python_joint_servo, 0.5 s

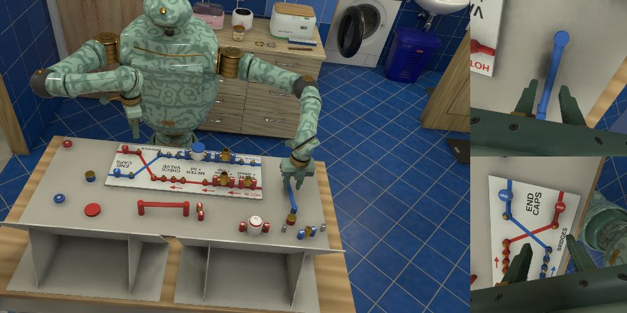R joints 101 28 -76 120 -129 127 112, 398 -79 155, 0 1 -100, -90 -43 -1, 54. L joints 106 69 -99 81 125 -104 51, 513 500 70, -1 1 -100, -13 99 1, 34. Torso joints 254. Base. Camera 1434 226 1045, -73 5 -68, -4 99 11
right.servo_j([1.764, 0.489, -1.320, 2.087, -2.243, 2.221, 1.950])
right.gripper.move(0.054)
left.servo_j([1.851, 1.213, -1.728, 1.406, 2.180, -1.821, 0.892])
left.gripper.move(0.034)
torso.move(0.254)
base.move(0.000, 0.000, 0.000)

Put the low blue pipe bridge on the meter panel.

right.servo_j([1.845, 0.927, -1.351, 2.178, -2.155, 2.215, 1.531])
left.servo_j([1.851, 1.213, -1.728, 1.407, 2.179, -1.821, 0.893])
